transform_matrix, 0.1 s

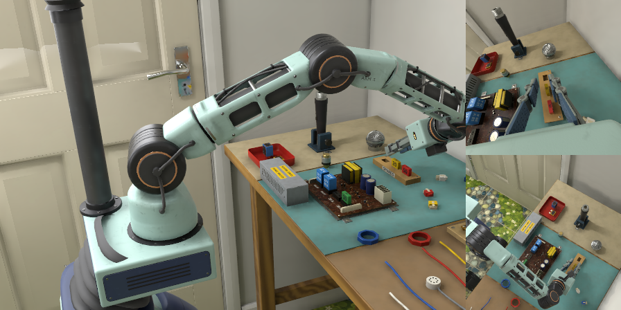R 670 151 71, -1 82 -57, 100 0 -1, 28. Base. Camera -121 -958 652, 27 87 -40, 94 -33 -6
matrix: 0.003 1.000 -0.008 0.670 0.574 0.004 0.819 0.151 0.819 -0.007 -0.574 0.071; gripper: 0.028
base: 0.000 0.000 0.000

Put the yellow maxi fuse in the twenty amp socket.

matrix: 0.003 1.000 -0.008 0.671 0.575 0.004 0.818 0.152 0.818 -0.007 -0.575 0.056; gripper: 0.023
